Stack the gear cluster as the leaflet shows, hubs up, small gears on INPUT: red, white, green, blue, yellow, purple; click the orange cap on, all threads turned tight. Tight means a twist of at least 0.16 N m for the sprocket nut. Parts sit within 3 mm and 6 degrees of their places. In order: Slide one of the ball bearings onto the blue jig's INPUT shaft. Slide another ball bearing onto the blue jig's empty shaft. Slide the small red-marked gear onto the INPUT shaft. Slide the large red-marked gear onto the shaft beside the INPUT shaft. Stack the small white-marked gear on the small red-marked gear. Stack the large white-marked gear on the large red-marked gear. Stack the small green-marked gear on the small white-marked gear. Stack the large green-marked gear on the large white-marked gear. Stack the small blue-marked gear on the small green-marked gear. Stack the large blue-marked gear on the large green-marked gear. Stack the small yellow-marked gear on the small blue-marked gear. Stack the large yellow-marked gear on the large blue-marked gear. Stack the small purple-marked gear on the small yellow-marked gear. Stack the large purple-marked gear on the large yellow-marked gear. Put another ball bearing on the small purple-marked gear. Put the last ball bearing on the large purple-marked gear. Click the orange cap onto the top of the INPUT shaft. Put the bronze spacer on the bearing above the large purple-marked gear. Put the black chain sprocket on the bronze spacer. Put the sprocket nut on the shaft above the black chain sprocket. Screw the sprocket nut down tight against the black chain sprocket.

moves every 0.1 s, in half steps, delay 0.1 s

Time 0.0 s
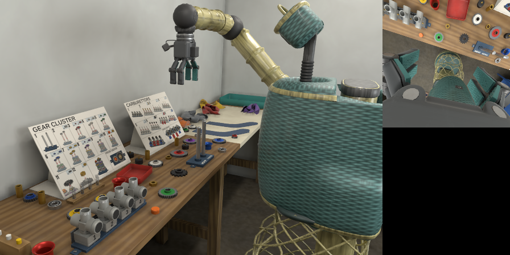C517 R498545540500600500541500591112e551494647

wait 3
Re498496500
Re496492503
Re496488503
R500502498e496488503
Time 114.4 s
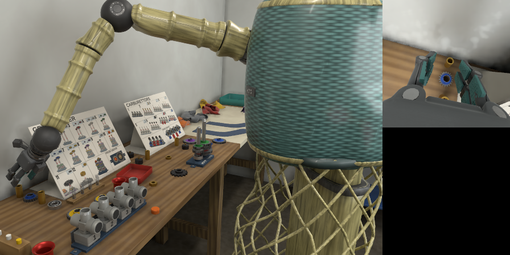C517 R351632507438572531544500590054e439492532

R502522500
R502510500
hold
hold
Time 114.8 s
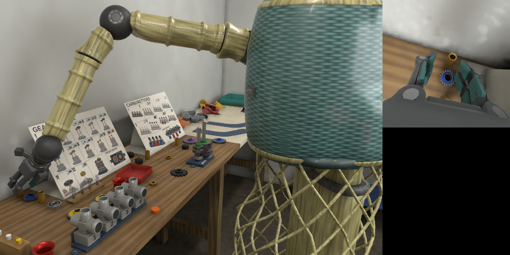C517 R351636507438572530544500590054e439495531

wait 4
R500500502
hold
hold
hold
R503506510
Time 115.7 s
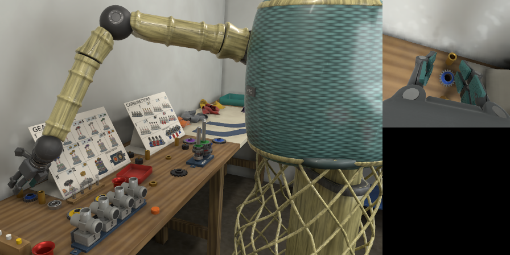C517 R351637507438572530544500590054e439495531

R507514519
R508528523500502500500
R505540519
R503540510
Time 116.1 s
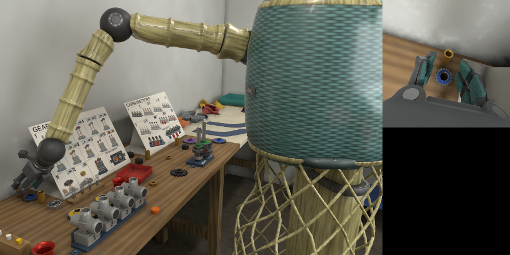C517 R353642512438572531545500589054e438499533

R500530502
R502516500500498500500
R502506500500496500460
R500500500500498500460
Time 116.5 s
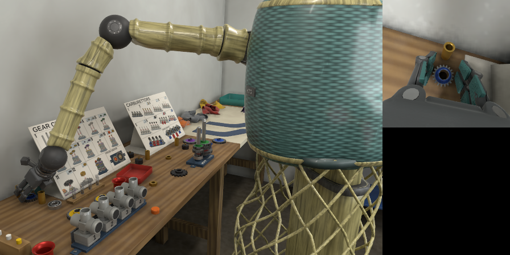C517 R353647512438572530543500590052e438502533

R500500500500502500460
R500500500500502500490
R502500498500502500490
R502500500500500500490
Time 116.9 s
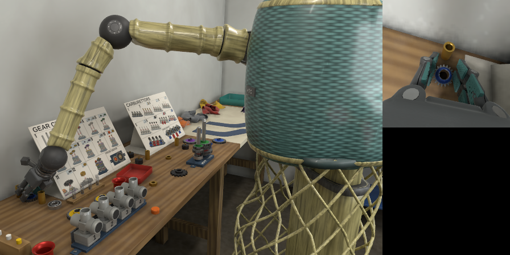C517 R353647512438572531544500590043e438503532

hold
R500500500
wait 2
R499486496
R499470492
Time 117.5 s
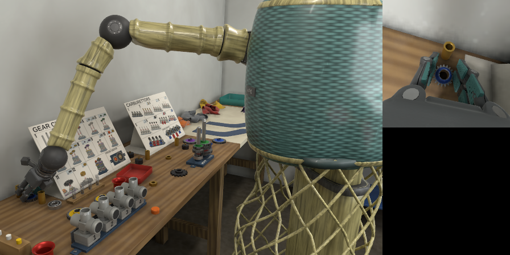C517 R353646512438572530544500590043e438502533

R503444479
R513424466
R533418451502494500500
R556428441502488500500
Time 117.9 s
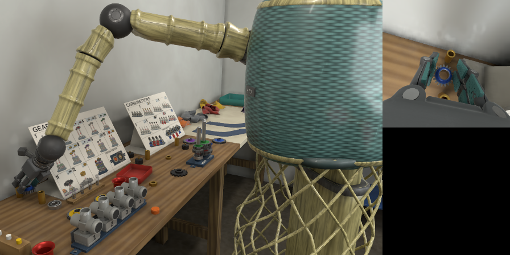C517 R356632505437572529542500591043e440489531

R574440438500484500500
R582450441500480500500e519436491
R586458442500480500500
R586458442500480500500
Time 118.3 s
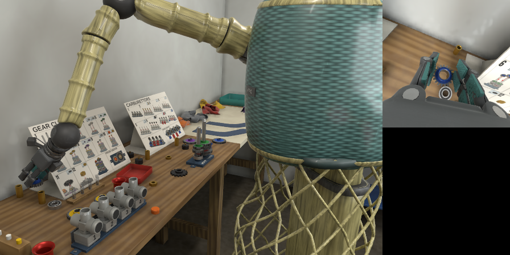C517 R373621492433572520529500596043e444474528

R588458440500478500500
R588458438500478500500
R588458440502480500500
R586458442502480498500e526454484
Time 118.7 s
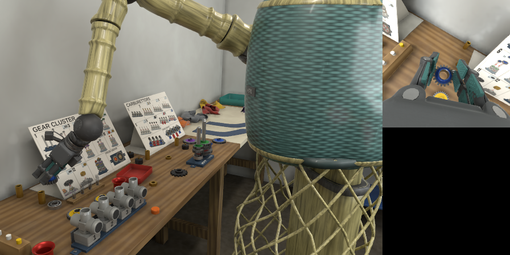C517 R392611479431572510514500599043e450463524

R586458441500478498500
R586456442500478500500
R588456442500480500500
R588458440500480500500
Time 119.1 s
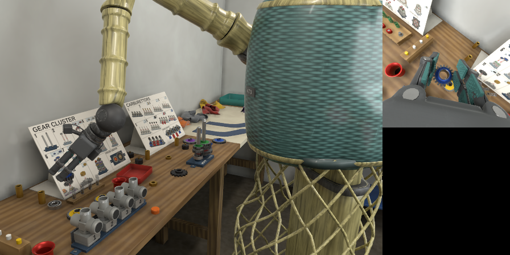C517 R411602466430572499498500600043e456453520

R584460441500480500500
R580462443500480498500
R572466453500482498500e524470484
R561470460500486500500
